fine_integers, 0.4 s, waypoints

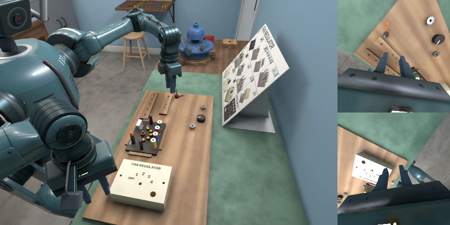R 353 -248 142, 0 1 -100, -77 -64 0, 30. L 421 248 98, 0 -1 -100, 56 -83 1, 32. Base. Camera 560 -424 548, -17 74 -65, 98 20 -3
35343,-24779,14198,-28407,13344,88,3016,42075,24770,9759,29930,9147,10,3227,0,0,0

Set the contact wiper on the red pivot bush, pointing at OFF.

35361,-24750,14224,-28413,13345,82,3016,43564,29874,8010,30876,5306,17,3227,-18,-2,0
